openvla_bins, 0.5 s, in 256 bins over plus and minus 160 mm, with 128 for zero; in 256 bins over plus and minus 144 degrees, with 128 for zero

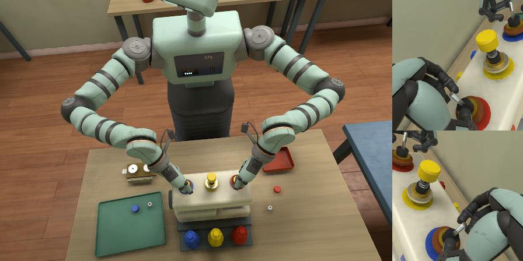R -34 165 698, 26 41 88, 56 68 -48, 15, tips 14 20 91, 14 59 91, 5 36 62. L 132 150 696, -17 44 88, 43 -77 47, 15, tips 14 -20 91, 15 -58 92, 5 -37 62. Base. Camera 903, -6 -55 -83

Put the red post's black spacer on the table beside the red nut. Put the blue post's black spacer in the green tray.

129 133 135 128 128 128 46 128 130 128 128 127 128 128 128 128 128 132 135 128 128 128 46 128 127 128 128 129 128 128 128 128 128 128 128
